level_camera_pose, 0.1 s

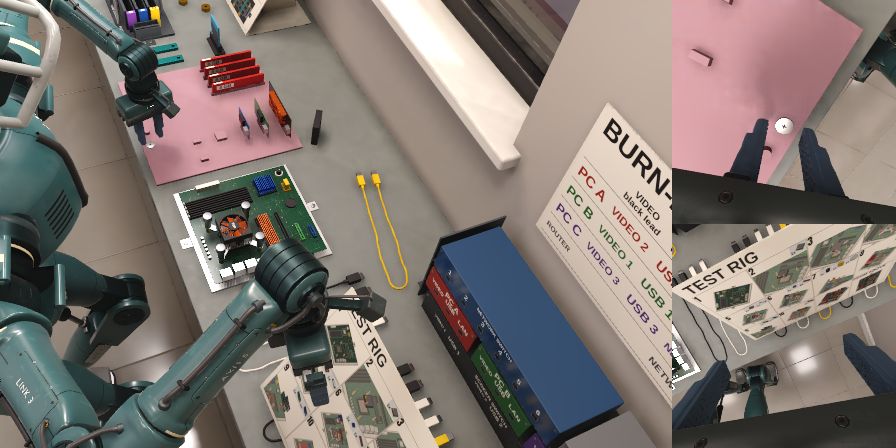R 54 807 382, 17 98 4, 22 0 -98, 110. L -296 1132 1051, 0 100 0, -77 0 -63, 31. Base. Camera 1170, 9 80 59, 99 -11 0
R513702346517598504522500402110 L426783513500600500423500437031 B500500500

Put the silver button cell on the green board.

L425784513500600500423500436031
